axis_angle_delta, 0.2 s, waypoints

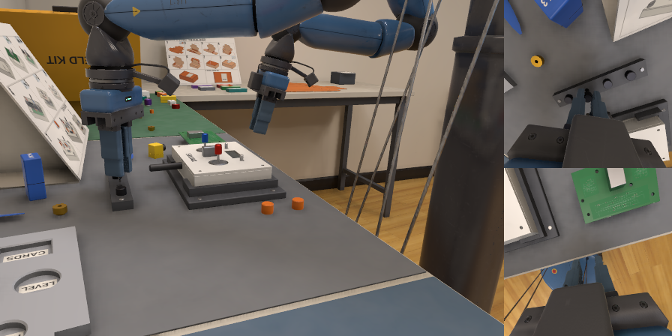R 293 -216 58, 25 0 -97, 0 -100 0, 25. L 586 0 46, 0 0 -100, -47 -88 0, 14. Base. Camera 543 634 238, -26 -92 -30, -96 26 3

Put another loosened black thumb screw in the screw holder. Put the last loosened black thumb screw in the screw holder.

right position: 0.0 0.0 0.0
left position: 0.1 0.1 -0.4; gripper: 0.8
base: 0.0 0.0 0.0
